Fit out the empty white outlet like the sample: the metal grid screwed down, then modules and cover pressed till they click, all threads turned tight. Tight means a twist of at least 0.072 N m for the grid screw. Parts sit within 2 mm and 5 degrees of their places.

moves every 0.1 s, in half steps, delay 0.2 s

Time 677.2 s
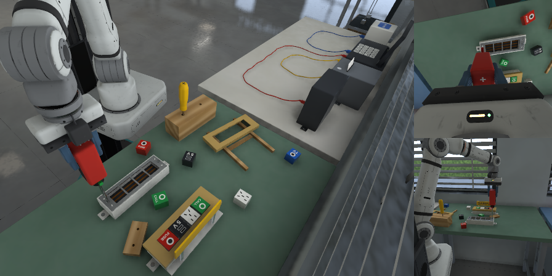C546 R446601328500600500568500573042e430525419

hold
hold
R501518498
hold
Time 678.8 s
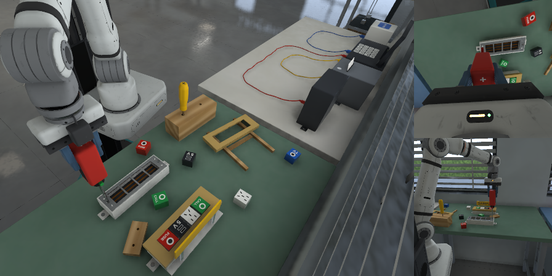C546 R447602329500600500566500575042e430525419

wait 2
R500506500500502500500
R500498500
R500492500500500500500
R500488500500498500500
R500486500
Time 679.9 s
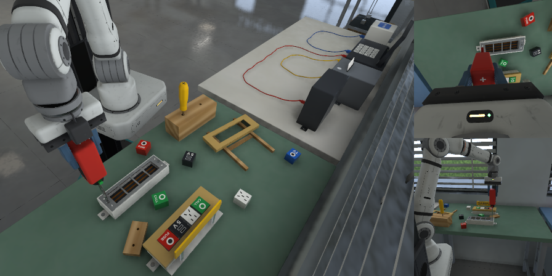C546 R446600329500600500566500575042e430525419

R502480501
R505462504
R521446525
R540446552500502500500
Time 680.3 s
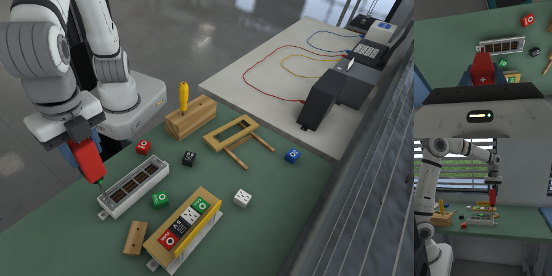C546 R447598329500600500566500576042e430525419

R563458581
R577476599500504500500
R585494608
R584504607
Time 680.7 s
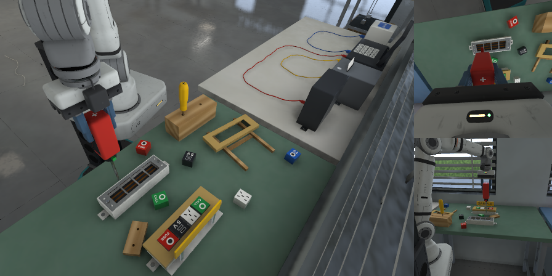C546 R456590340500600500566500575042e431522428

R570524592501502498500
R552540569
R529546538
R512540514
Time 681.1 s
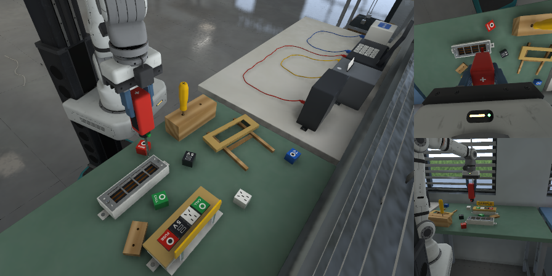C546 R471592359500600499568500574042e429520441

R502522501502502501500
hold
hold
hold
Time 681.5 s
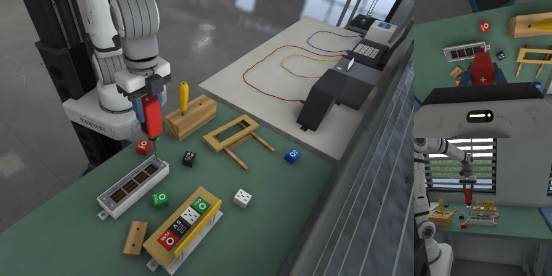C546 R474599362500600500568500573042e429520442

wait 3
R503504500
R507508498
R505508497
R501506498
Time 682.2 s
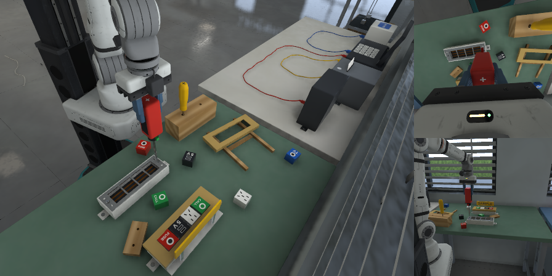C546 R474599362500600500568500573042e430520442

R499506502
R499510502
R500512500
R500516500
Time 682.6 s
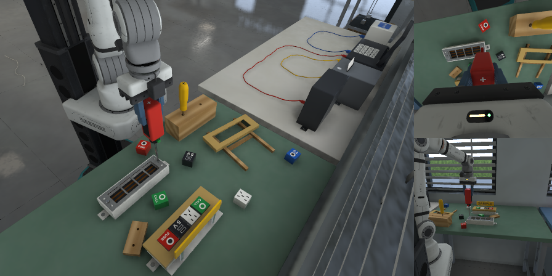C546 R475601362500600500568500573042e430520441

R500518500
hold
hold
hold
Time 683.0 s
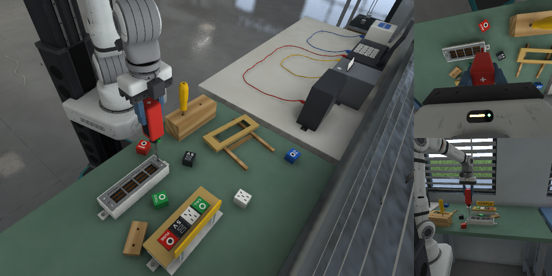C546 R475601362500600500568500573042e430520441

R501518498
hold
hold
R498518499
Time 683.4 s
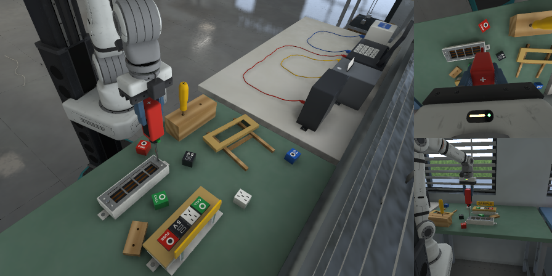C546 R475601362500600500568500573042e430520441

hold
R500518500
hold
R500518500
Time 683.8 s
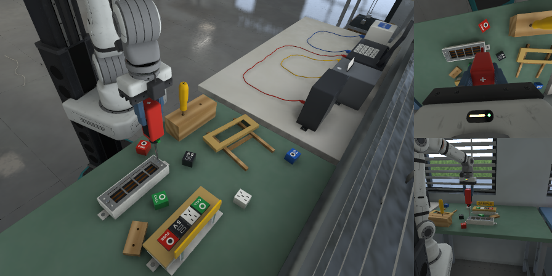C546 R475601362500600500568499573042e430520441

hold
hold
R501520498
hold
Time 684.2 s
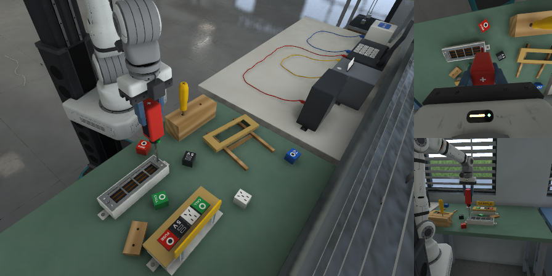C546 R475602362500600500568500573042e430520441

hold
hold
hold
hold
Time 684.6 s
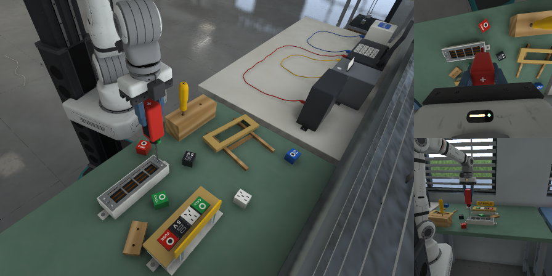C546 R475602362500600500568500573042e430520441

hold
hold
hold
hold
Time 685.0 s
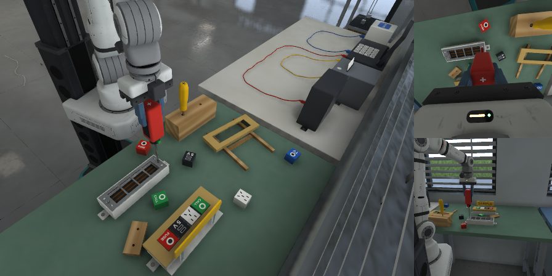C546 R475602362500600500568500574042e430520441

R498516499
R498516499500504500500
hold
hold
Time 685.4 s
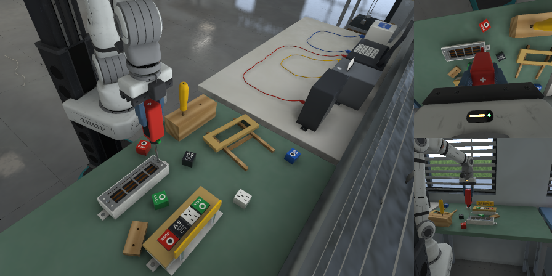C546 R475602362500600500567500575042e430520441

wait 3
R500508500
R500500500500500500500
R500494500500498500500
R500488500500496500500
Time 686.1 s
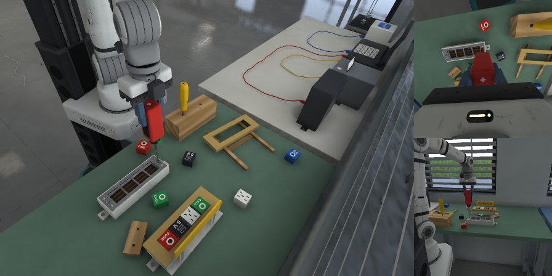C546 R475602362500600500567500574042e430520441

hold
hold
hold
hold
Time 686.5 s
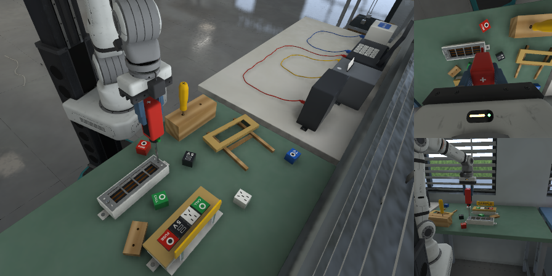C546 R475601362500600500566500575042e430520442

hold
R500480500
R503460502
R515432507
R533418516
R564426533
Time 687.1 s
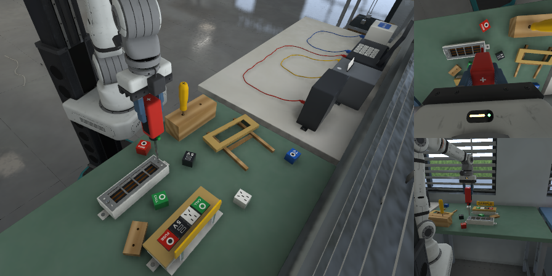C546 R475597362500600500566500575042e430520442

R591450549500502500500
R611478560
R616492566
R605500580
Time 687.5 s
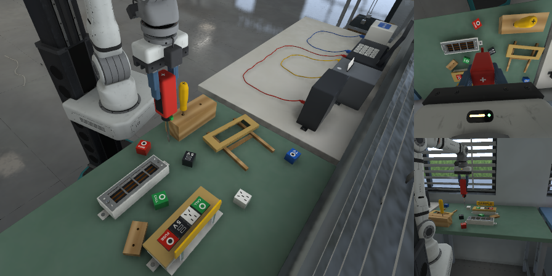C546 R486584368500600500566500575042e430520443

R587500597500502500500
R551502617
R521500629
R493500635501502498500
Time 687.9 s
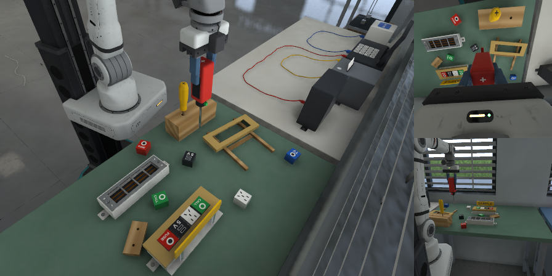C546 R507583384500600499567501574042e435520443

R481504633
R478522621
R480536602
R487544564502502501500
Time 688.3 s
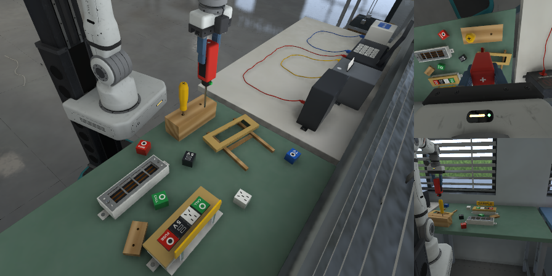C546 R509584410500600499568501574042e425519451

R495540529
R499526507
hold
hold
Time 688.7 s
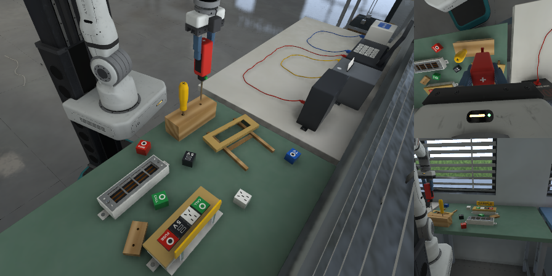C546 R507591424500600500568500573042e419520453

R498498499
hold
hold
hold
R498504499
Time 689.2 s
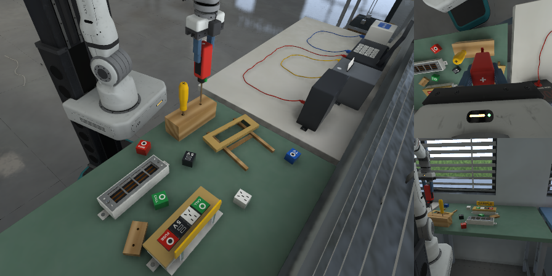C546 R507593424500600500568500573042e419520453

R498510499
R497516500
R500518500
R500530500
R500542500
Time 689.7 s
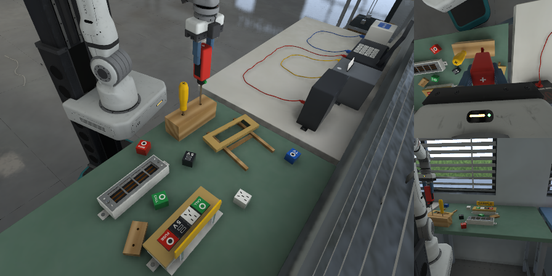C546 R506595424500600500568500573042e419520453

R500550500
R499548502
R499542502
R500532500
